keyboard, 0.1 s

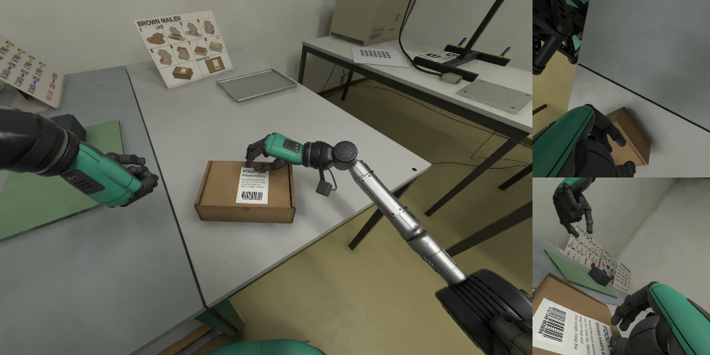R -27 368 372, -64 75 19, -71 -67 22, 10, tips 13 35 124, 23 59 126, 6 60 126, -10 40 66, -21 39 59. L -232 276 259, 12 52 85, -32 -79 53, 11, tips 15 -28 124, 15 -66 126, 6 -43 74, -10 -40 66, -21 -39 60. Base. Head -3 34. Camera 1183, 1 75 67, 100 -1 0

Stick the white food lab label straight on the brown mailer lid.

R> z6
